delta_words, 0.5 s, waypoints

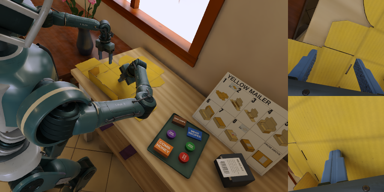R -3 757 834, -42 85 33, 57 53 -63, 0. L -112 725 968, 7 99 -9, 83 -11 -54, 70. Base. Camera 773, 13 71 69, 98 -18 0

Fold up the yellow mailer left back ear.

R left 3 down 17 near 3 tipnear 1 L right 16 down 41 away 28 tipaway 2 cw 10 B500500500
